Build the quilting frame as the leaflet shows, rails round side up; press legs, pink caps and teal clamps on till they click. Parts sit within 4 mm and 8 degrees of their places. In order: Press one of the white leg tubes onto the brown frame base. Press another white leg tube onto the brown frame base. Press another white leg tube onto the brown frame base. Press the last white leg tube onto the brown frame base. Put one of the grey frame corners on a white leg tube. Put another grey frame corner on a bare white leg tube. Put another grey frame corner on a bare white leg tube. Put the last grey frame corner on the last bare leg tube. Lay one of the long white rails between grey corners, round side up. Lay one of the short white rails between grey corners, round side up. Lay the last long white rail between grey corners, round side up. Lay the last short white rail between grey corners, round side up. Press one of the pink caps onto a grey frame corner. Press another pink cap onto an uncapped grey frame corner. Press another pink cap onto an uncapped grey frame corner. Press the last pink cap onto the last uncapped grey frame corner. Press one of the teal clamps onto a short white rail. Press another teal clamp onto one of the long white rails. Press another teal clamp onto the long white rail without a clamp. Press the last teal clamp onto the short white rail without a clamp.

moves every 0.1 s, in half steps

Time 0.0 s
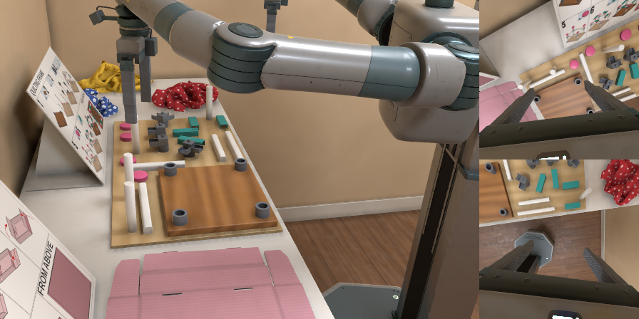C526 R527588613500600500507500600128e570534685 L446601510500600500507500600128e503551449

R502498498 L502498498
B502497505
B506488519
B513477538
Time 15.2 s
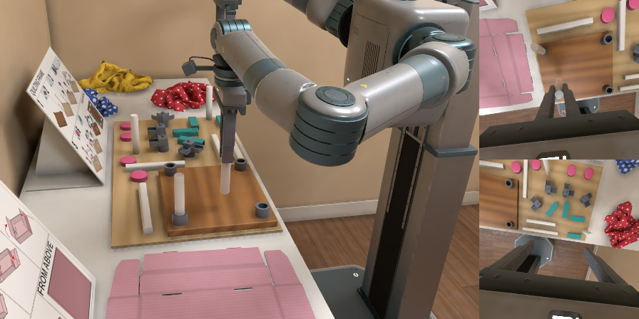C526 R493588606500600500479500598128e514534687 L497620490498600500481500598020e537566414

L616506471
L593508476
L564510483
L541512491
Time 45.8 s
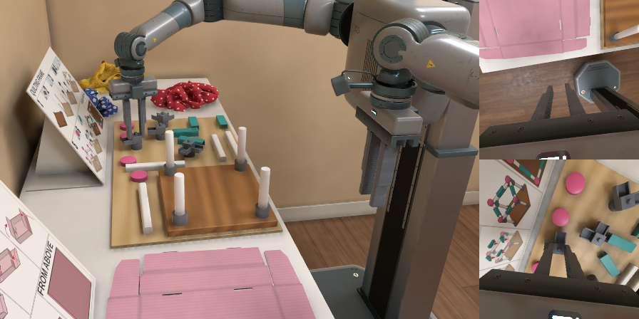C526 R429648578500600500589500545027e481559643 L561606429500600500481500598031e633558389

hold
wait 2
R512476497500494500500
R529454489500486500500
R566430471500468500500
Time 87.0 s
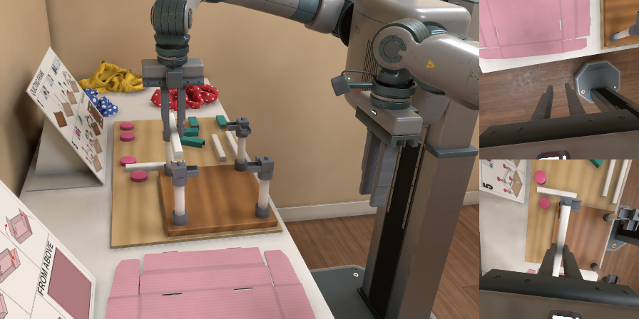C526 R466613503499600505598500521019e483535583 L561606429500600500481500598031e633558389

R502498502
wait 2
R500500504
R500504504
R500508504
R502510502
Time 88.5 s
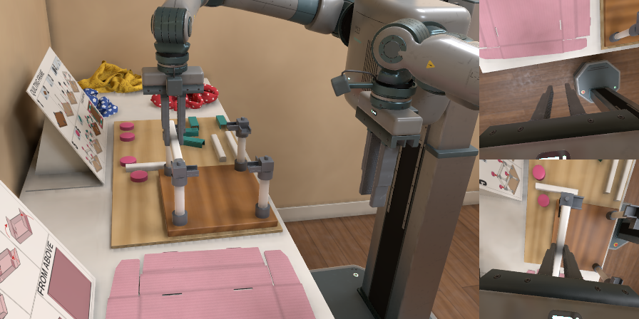C526 R466617502499600503598500521019e482538585 L561606429500600500481500598031e633558389

R502512504494500499500
R502512504
R502514504
R502512502
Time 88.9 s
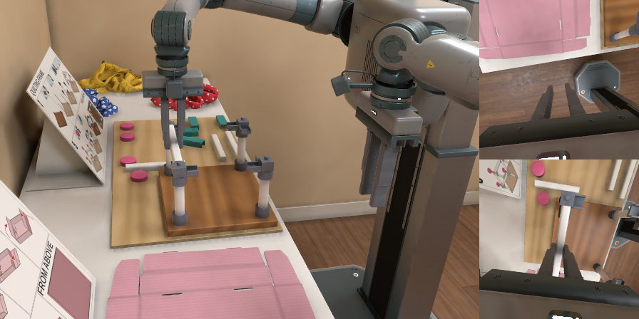C526 R466620503500600500598500521019e481540586 L561606429500600500481500598031e633558389

R502514502
R502512502
R502498502
hold
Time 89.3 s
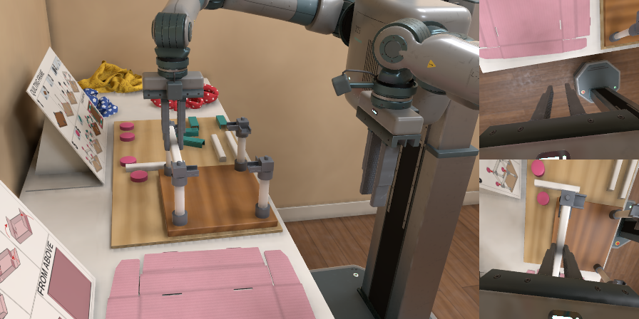C526 R466620503499600500598501521019e481540586 L561606429500600500481500598031e633558389

hold
hold
hold
hold
R502498504500500500511
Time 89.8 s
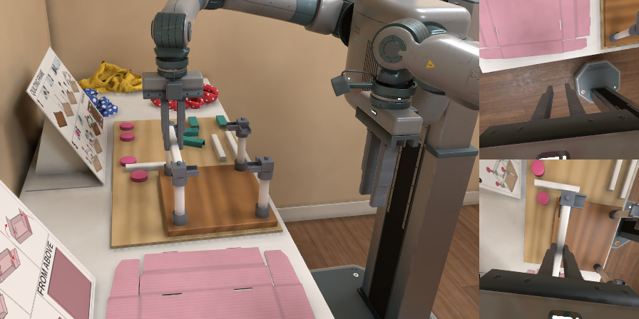C526 R466620502500600500598500521019e481540586 L561606429500600500481500598031e633558389

hold
hold
hold
R504474504
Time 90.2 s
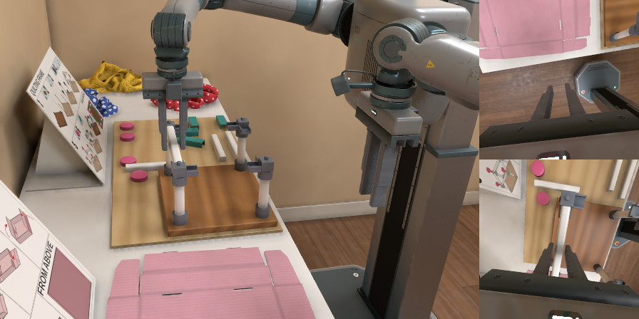C526 R466620503500600500598500521030e481540586 L561606429500600500481500598031e633558389

R507448513
R517430546
R529434586
R537462621
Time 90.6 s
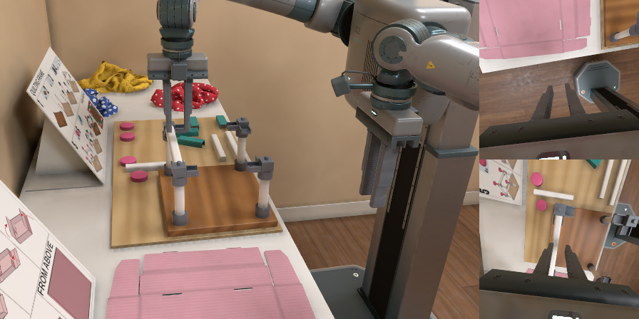C526 R469610511499600500598501521030e481534593 L561606429500600500481500598031e633558389

R543494640
R546524646
R548538646e501508633
R550544646e507512632
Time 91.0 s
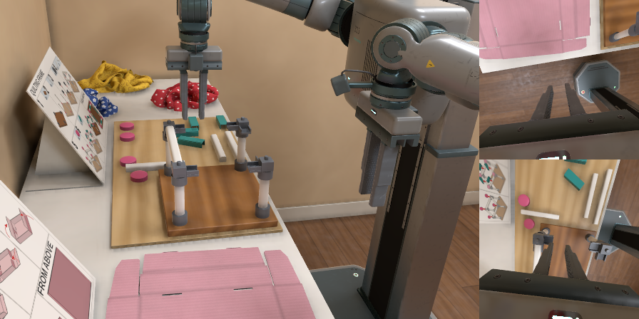C526 R475612532499600499598501521030e480532616 L560606429500600500481500598031e633558389

R550546646e513516632
R548548646e519524633
R546552644e526530632
R545564638
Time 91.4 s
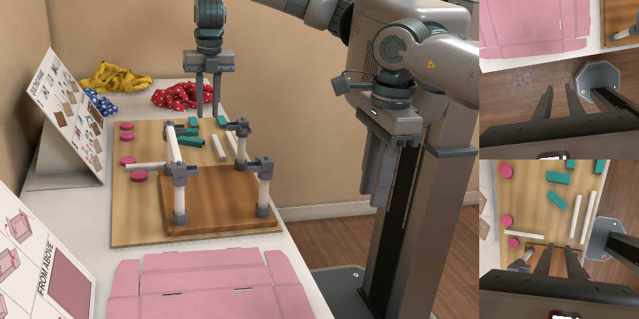C526 R483621556499600499598501521030e483535640 L561606429500600500481500598031e633558389

R542576627
R537592605
R529600582
R520598553502500498500e506560535
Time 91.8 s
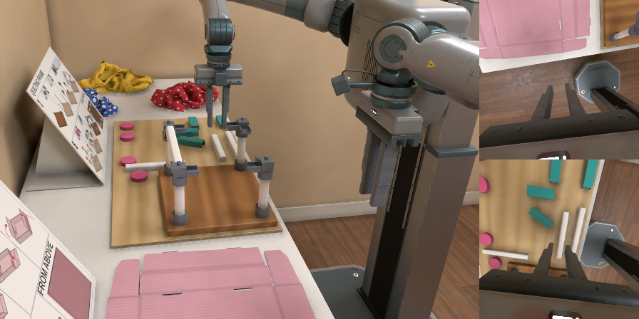C526 R490637576500600500598501521030e488545657 L561606429500600500481500598031e633558389

R513586532e500550516
R504562515e496534502
R503540506
R502520504
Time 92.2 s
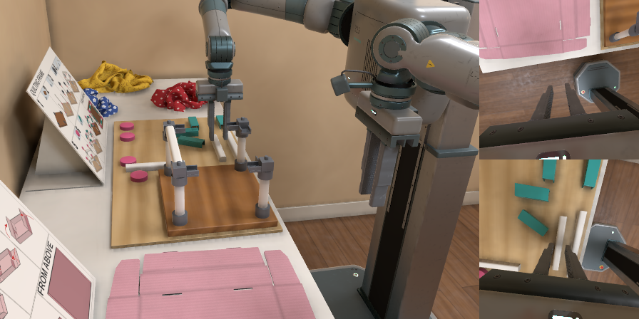C526 R491648578500600500598500521030e488552659 L560606429500600500481500598031e633558389

hold
R502502502
hold
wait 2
R500512500
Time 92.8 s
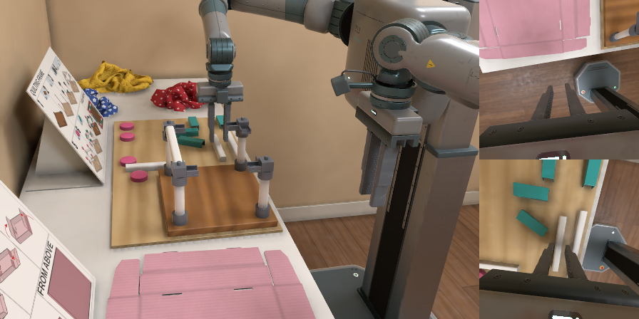C526 R491649578500600500598500521030e488553658 L561606429500600500481500598031e633558389

R500524500498500500500
R500532500
R500532502
R502524502
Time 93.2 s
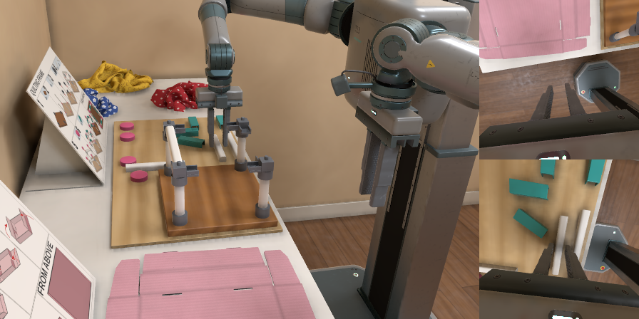C526 R490653578500600500598500521030e487556658 L560606429500600500481500598031e633558389

R502518500
hold
hold
hold
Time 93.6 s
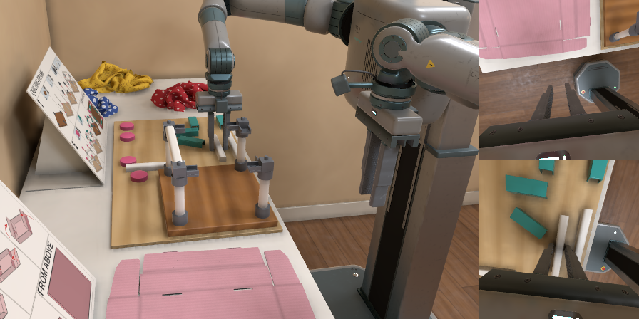C526 R490656578500600500598500521030e487558658 L561606429500600500481500598031e633558389

R502498502500500500470
hold
hold
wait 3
R500474502
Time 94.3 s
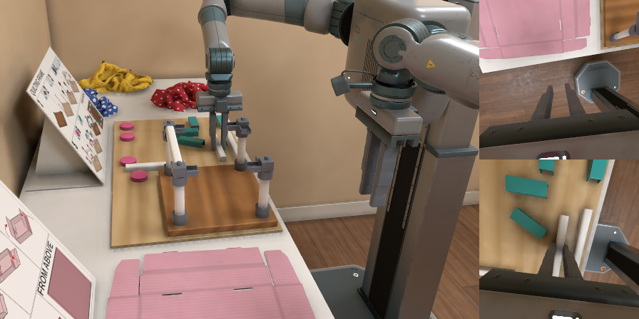C526 R490655578500600500598500521019e487558658 L561606429500600500481500598031e633558389

R500444502
R500400502e511436511
R502370498500502500500e515414512
R504352486500508500500
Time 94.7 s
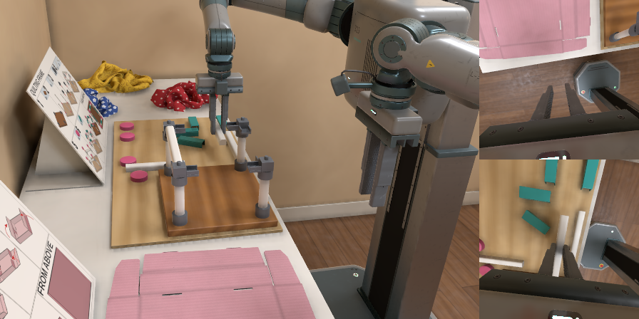C526 R490639578500600499598500520019e489549660 L561606429500600500481500598031e633558389

R506350466502516500500
R507366436502530498500
R506386406502544498500e479418403
R508418378502556498500e470428370
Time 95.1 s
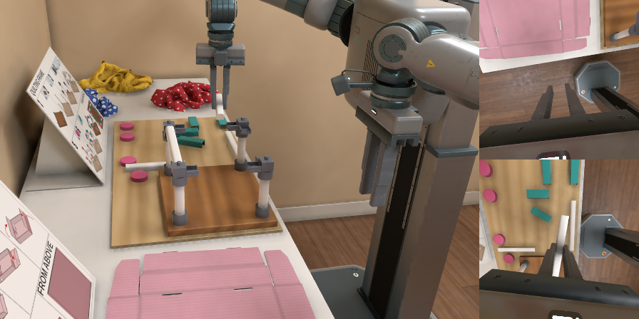C526 R491617566500600501600500502019e488535652 L561606429500600500481500598031e633558389

R510444360502564500500e469440348
R511466350502568500500e472458338
R509476346502572500500e480466335
R509484346502572500500e490474338
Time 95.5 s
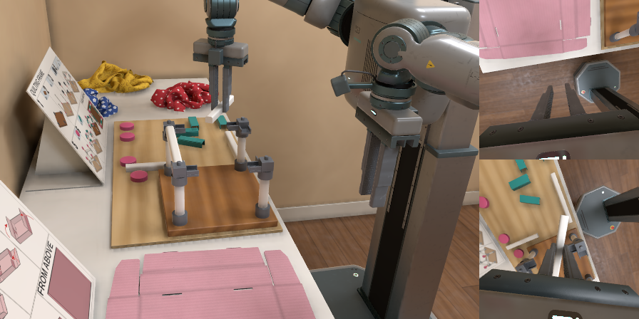C526 R492611541502600503593500462019e483525625 L561606429500600500481500598031e633558389

R511486348502572500500e500480339
R511486348500572500500e509486344
R511484346500572500500e517490347
R509484346500572500500e525494350
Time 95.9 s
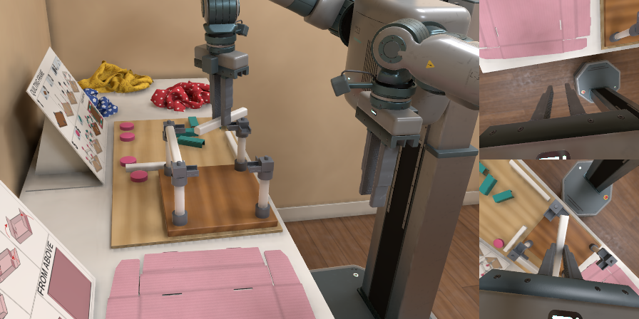C526 R494609515504600504569500428019e484522598 L561606429500600500481500598031e633558389

R509486346500570498500e533500351
R508492354500568498500
R507498364498562500500
R506506388498552500500
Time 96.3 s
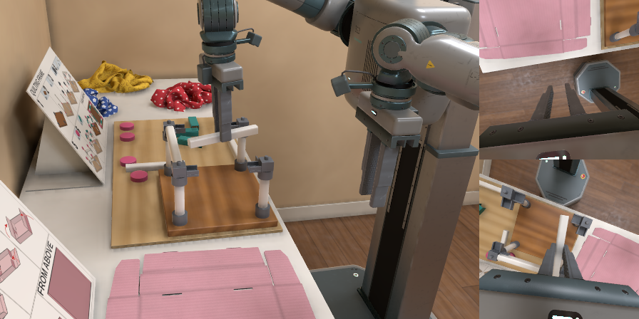C526 R495608490507600503536500407019e490523574 L561606429500600500481500598031e632558389

R506514412498542502500
R504520446498528500500
R501520470498516500500
R499514490
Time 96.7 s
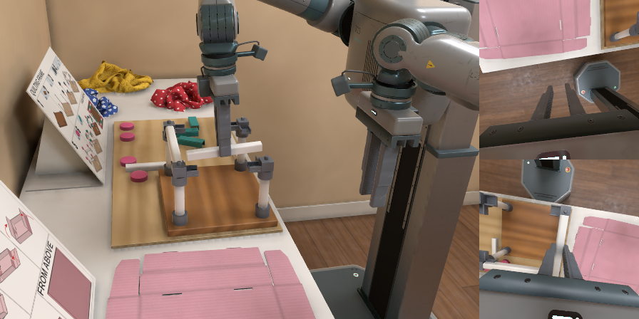C526 R496611480507600501521500402019e494526563 L561606429500600500481500598031e632558389

hold
hold
R502498502500500502500
hold
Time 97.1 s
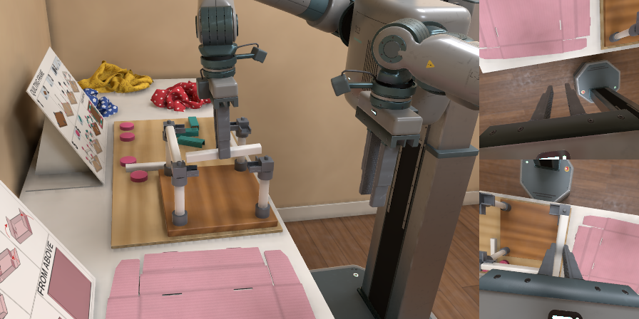C526 R496612479507600501521500402019e494527563 L561606429500600500481500598031e632558389

hold
hold
R502500502
R504504502
R504510502
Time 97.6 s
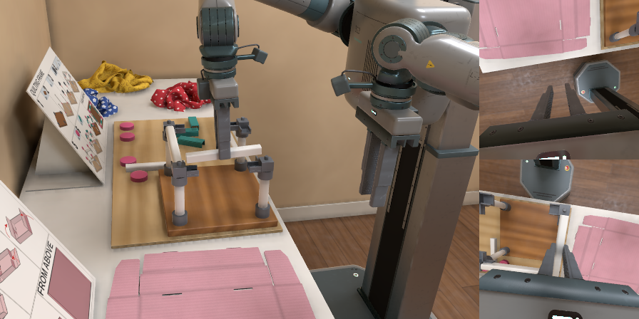C526 R496612479507600501521500402019e494527562 L561606429500600500481500598031e632558389

R504512502
R504512502
R502510502
R498506502
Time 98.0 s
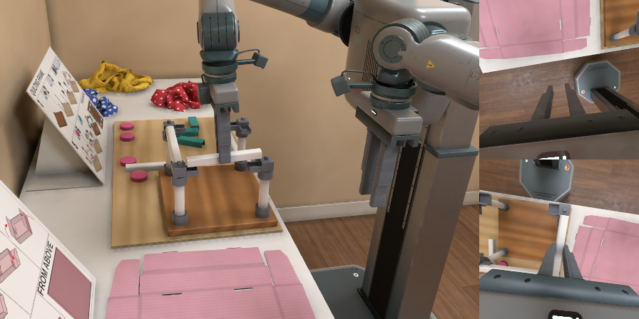C526 R496615479507600501521500402019e494528562 L561606429500600500481500598031e632558389

R498506502500500502500
R498508504499500506500
R502510504499500508500
R502510502497500508500
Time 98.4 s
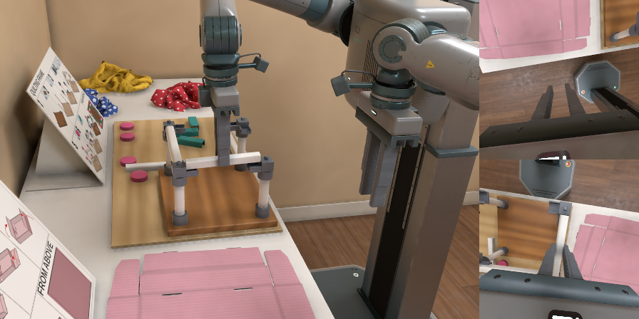C526 R495616479504600501521500402019e494528562 L561606429500600500481500598031e632558389

R502510502497500508500
R502512502
R502512504500500504500
R504512502
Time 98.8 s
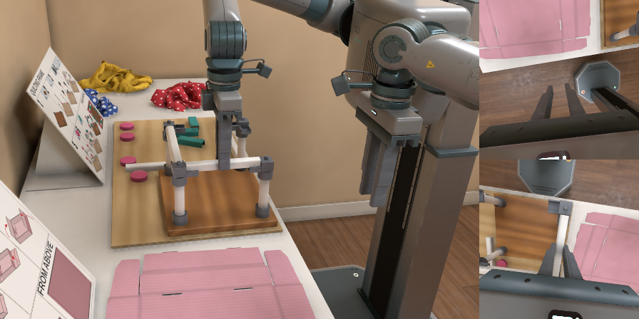C526 R495619479501600500521500402019e494527562 L561606429500600500481500598031e632558389

R504512502
R504512502
R502512502
R502512504
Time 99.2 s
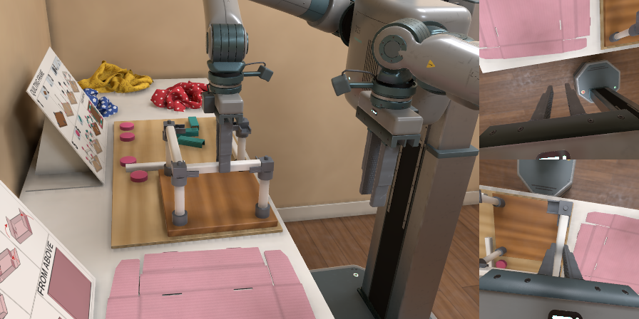C526 R496620479500600500520500402019e494528561 L561606429500600500481500598031e632558389

R502498502500500500500
hold
hold
hold
R502498504
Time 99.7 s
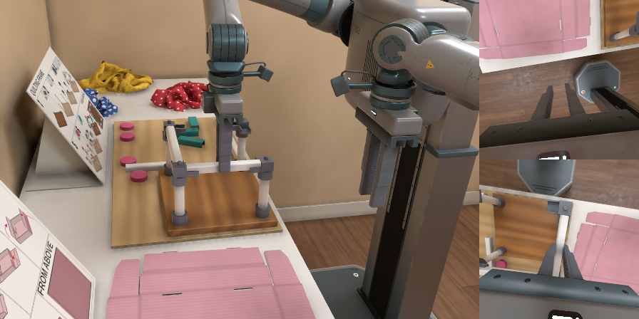C526 R496620479500600500520500402019e494528561 L560606429500600500481500598031e632558389

hold
R502498504500500500511
hold
hold
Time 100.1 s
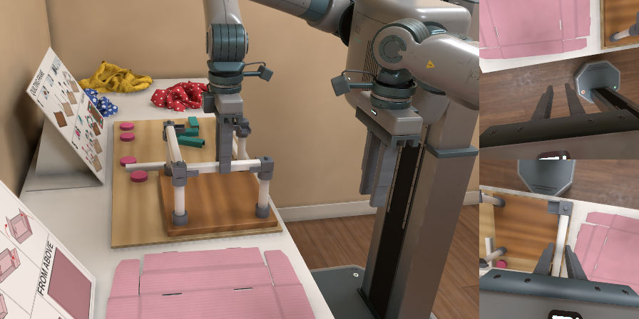C526 R496620479500600500520500402030e494528561 L561606429500600500481500598031e632558389

R502498502
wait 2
R501472506
R502444516500494500500
R504424553498478500500
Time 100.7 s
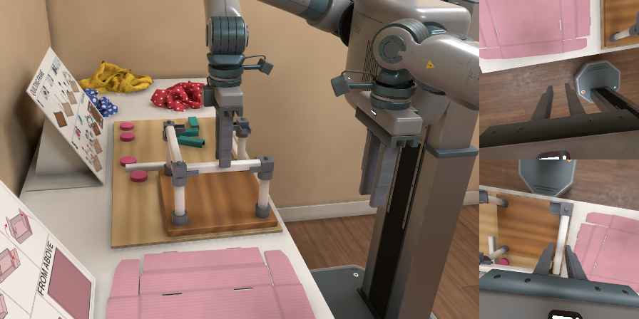C526 R495615480500600500522500402030e494526562 L560606429500600500481500598031e632558389

R509426598500458500500
R509452638500440500500
R511478658500432500500
R511500668500426498500
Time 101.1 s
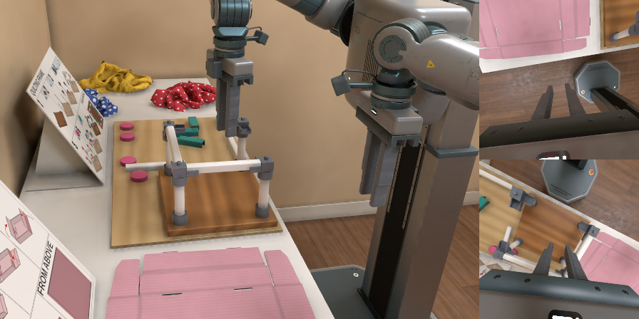C526 R497607502499600499553500415030e489519582 L561606429500600500481500598031e632558389

R513508671500426498500
R515512671502424498500e475512654
R515512671502426500500e485514655
R515512671502424500500e494518658
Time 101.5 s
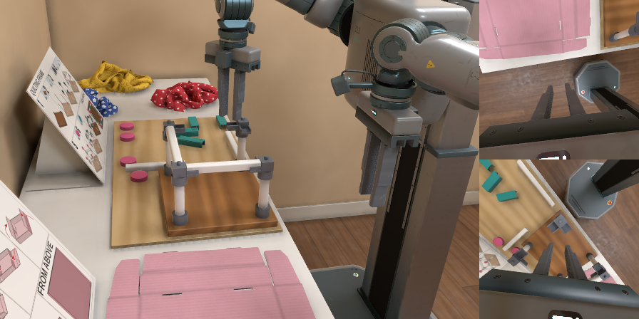C526 R499609530499600499584500445030e485520609 L561606429500600500481500598031e633558389

R513512671502426500500e502528663
R513512673502424498500e514532667
R513514673502426498500
R513522669502426498500
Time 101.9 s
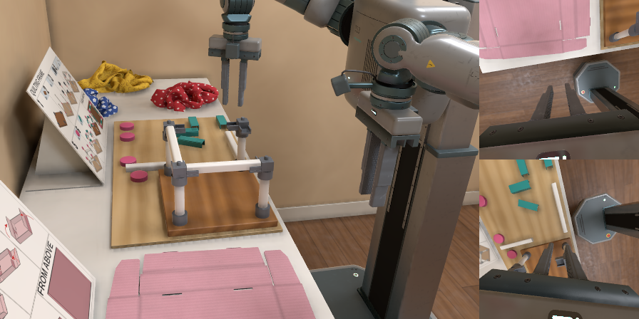C526 R500611555500600499598500481030e486524638 L560606429500600500481500598031e633558389

R514538661502430500500
R511574632502442500500e534572625
R509610598502458500500e519584583
R506634555504476498500e494590534
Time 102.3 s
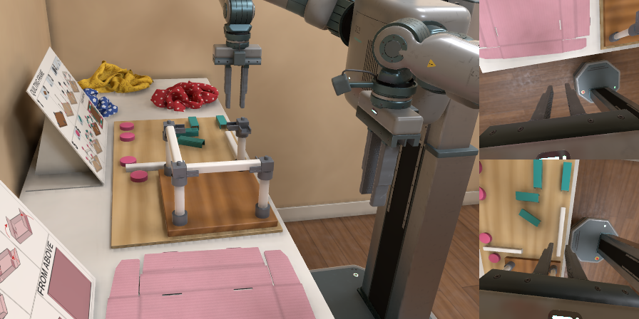C526 R502624579500600499598500518030e492536661 L561606430500600500481500598031e633558389

R503638525e481590506
R503622508502496500500e479582490
R504598502e483566488
R504568502e489546491
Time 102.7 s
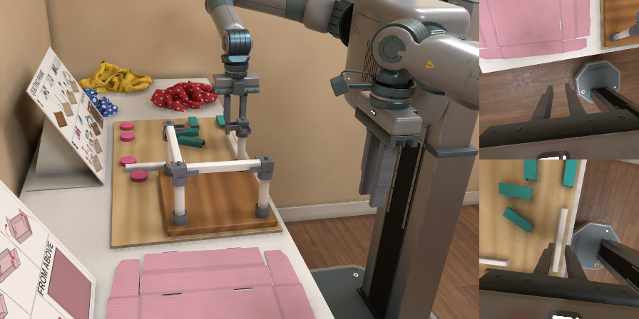C526 R502644581501600500598499521030e489550661 L560606429500600500481500598031e633558389

R502544502
R502524502
hold
hold
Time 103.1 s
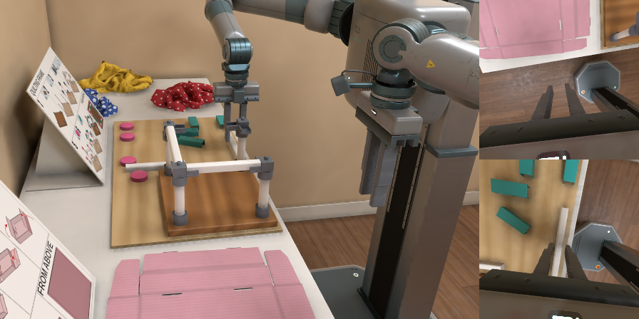C526 R502649581500600500598500521030e489554660 L561606429500600500481500598031e633558389

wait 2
R500510500
R500522500
R500532500
R502530500
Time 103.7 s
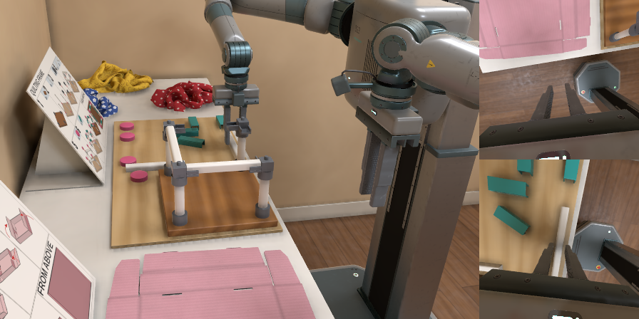C526 R502651581500600500598500521030e488556660 L561606429500600500481500598031e633558389

R502524500
R502516502
hold
hold
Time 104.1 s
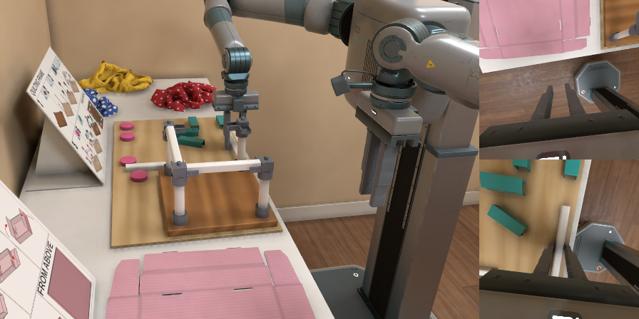C526 R502655581500600500598500521030e488559659 L561606429500600500481500598031e633558389

hold
R502498500500500500470
hold
hold
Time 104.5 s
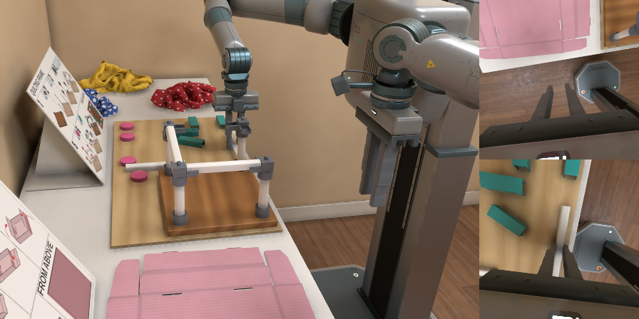C526 R502655581500600500598500521019e488559659 L561606429500600500481500598031e633558389

hold
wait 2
R502474502
R502444502e505460507
R500402502e511430511
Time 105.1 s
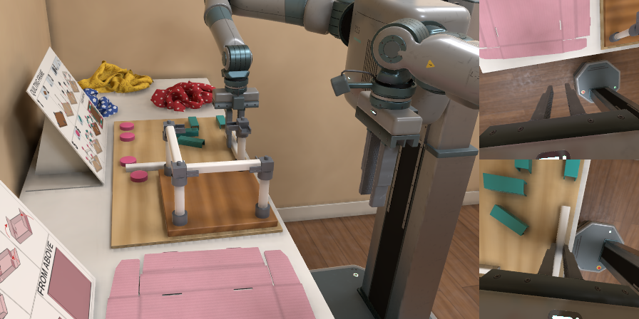C526 R502654580500600500598500521019e488556660 L560606429500600500481500598031e633558389

R502374502e517412514
R502354502e524402519
R504348502e530400521
R502346500e532402518
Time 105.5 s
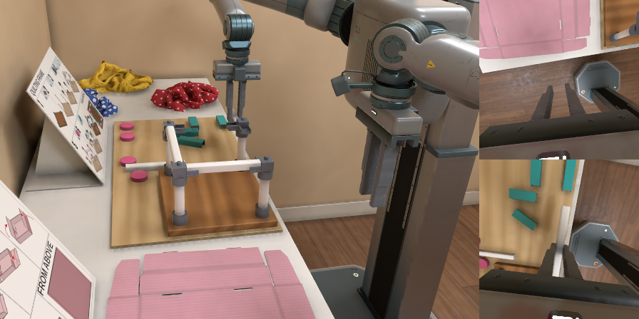C526 R502630581500600500598500521019e492541663 L561606429500600500481500598031e633558389

R505350491e526410501
R509380455e503418458
R516416413502500500500e475430403
R522458376504500500500e452446354
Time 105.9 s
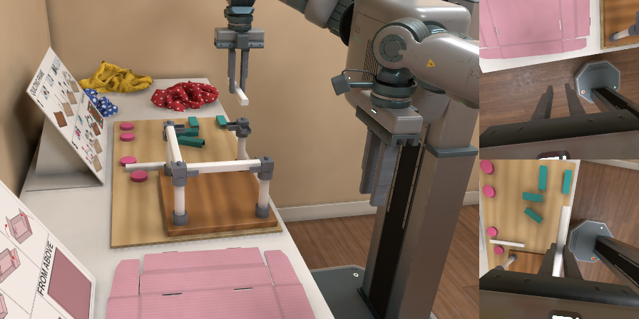C526 R503608575500600500598500521019e494526658 L561606430500600500481500598031e633558389

R524486356e448464331
R525500350502500500500e457476324
R527506352502500500500e467484327
R527506352e479490327
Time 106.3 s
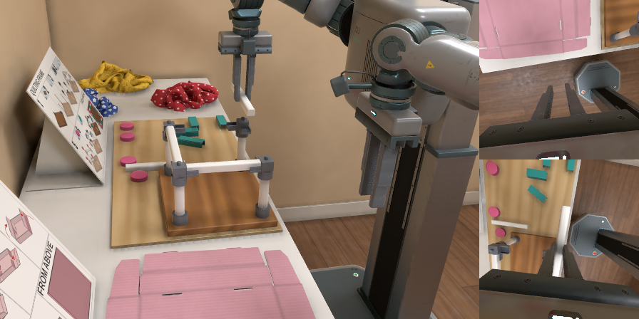C526 R507607550500600503598500521019e486520628 L560606429500600500481500598031e633558389

R526506354500500502500e491494332
R524506358500500502500
R523506370500500502500
R518510389500500502500
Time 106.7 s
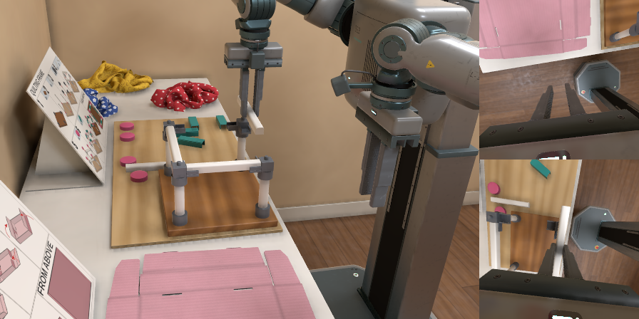C526 R511608526499600505598500521019e485520601 L561606429500600500481500598031e633558389

R514514413
R508516445
R506516468
R503512488500500500500
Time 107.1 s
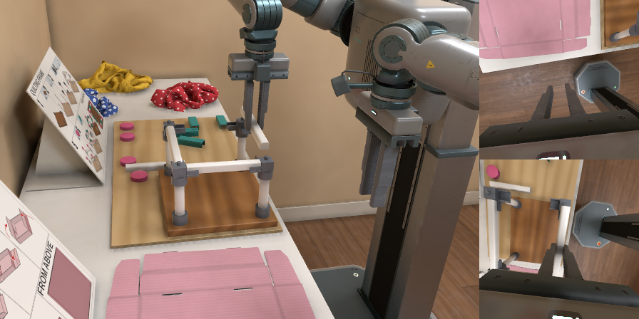C526 R513611513499600505598500521019e486522588 L561606429500600500481500598031e632558389

hold
R502502502500500500500
hold
hold
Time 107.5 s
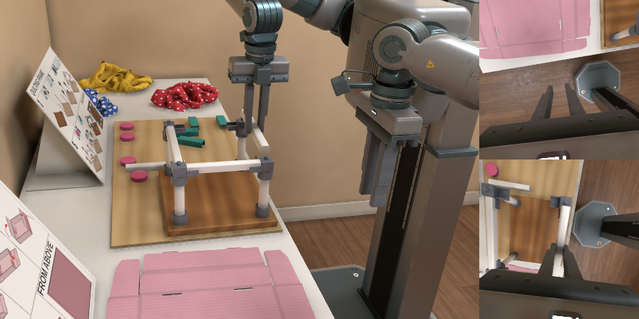C526 R513612513499600505598500521019e486523587 L561606429500600500481500598031e633558389

hold
R502500502
R500504502
R500508502
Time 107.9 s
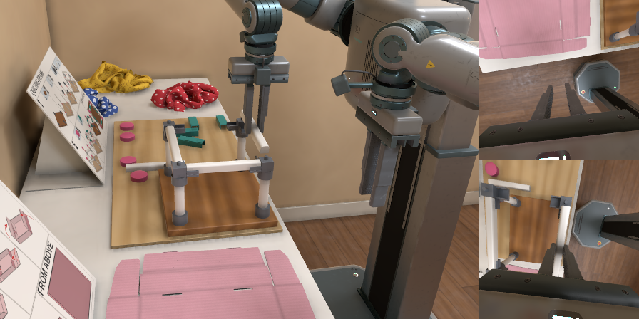C526 R513612513499600505598500521019e486523587 L561606429500600500481500598031e633558389

R500512504
R502512502
R502510500
R502506498
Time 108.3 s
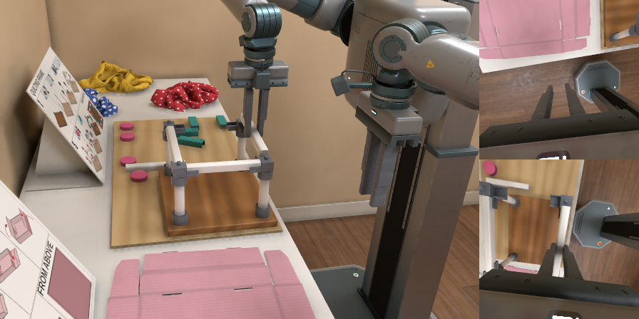C526 R513615513499600505598500521019e485524587 L561606429500600500481500598031e633558389

R502506498498500500500
R502508500496500500500
R502510502494500499500
R502510502492500499500
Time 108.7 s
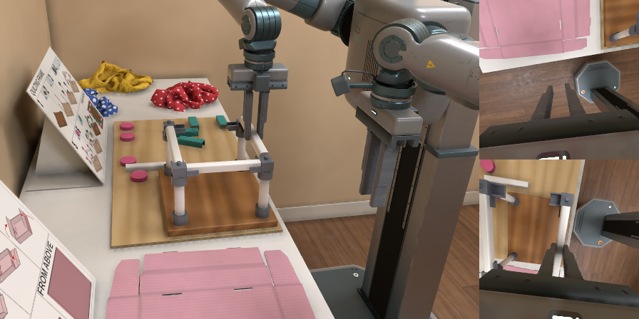C526 R513616512499600503598500521019e485526587 L561606429500600500481500598031e633558389

R502512502
R502512502494500499500
R502512504e498506504
R502512504
